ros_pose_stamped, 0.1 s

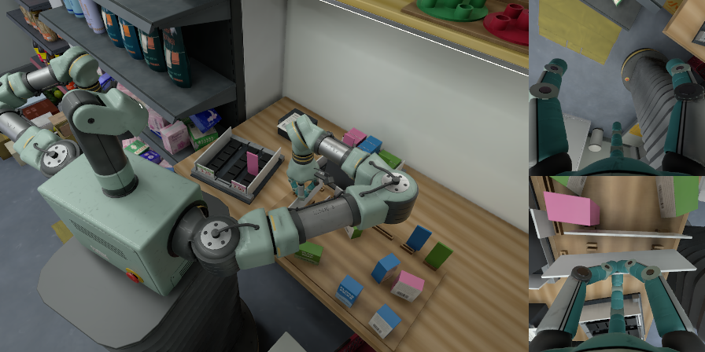R 409 -245 121, -3 -12 -99, -73 68 -6, 0, tips 0 -6 146, 6 3 145, -9 6 146. L 272 400 205, 0 0 -100, 68 -74 0, 142, tips 0 82 147, 71 -41 147, -71 -41 147. Base. Camera -200 -450 929, 57 32 -75, 50 -87 1
right_pose: {position: {x: 0.4094, y: -0.2450, z: 0.1214}, orientation: {x: 0.398, y: -0.915, z: 0.048, w: 0.036}}
right_gripper: {position: 0.0003}
right_thumb: {thumb_x: 0.0000, thumb_y: -0.0065, thumb_z: 0.1459}
right_index: {index_x: 0.0062, index_y: 0.0028, index_z: 0.1453}
right_middle: {middle_x: -0.0093, middle_y: 0.0063, middle_z: 0.1464}
left_pose: {position: {x: 0.2720, y: 0.3999, z: 0.2051}, orientation: {x: 0.932, y: 0.363, z: 0.001, w: 0.000}}
left_gripper: {position: 0.1421}
left_thumb: {thumb_x: 0.0000, thumb_y: 0.0819, thumb_z: 0.1466}
left_index: {index_x: 0.0711, index_y: -0.0411, index_z: 0.1465}
left_middle: {middle_x: -0.0711, middle_y: -0.0411, middle_z: 0.1465}
base: {forward: 0.0000, left: 0.0000, turn_left: 0.000}

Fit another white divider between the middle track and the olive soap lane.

right_pose: {position: {x: 0.4253, y: -0.1894, z: 0.1524}, orientation: {x: 0.414, y: -0.908, z: 0.045, w: 0.033}}
right_gripper: {position: 0.0044}
right_thumb: {thumb_x: 0.0000, thumb_y: 0.0070, thumb_z: 0.1377}
right_index: {index_x: -0.0108, index_y: -0.0060, index_z: 0.1338}
right_middle: {middle_x: 0.0094, middle_y: -0.0050, middle_z: 0.1339}
left_pose: {position: {x: 0.2723, y: 0.4001, z: 0.2049}, orientation: {x: 0.932, y: 0.363, z: 0.000, w: 0.000}}
left_thumb: {thumb_x: 0.0000, thumb_y: 0.0820, thumb_z: 0.1466}
base: {forward: 0.0001, left: 0.0001, turn_left: 0.000}
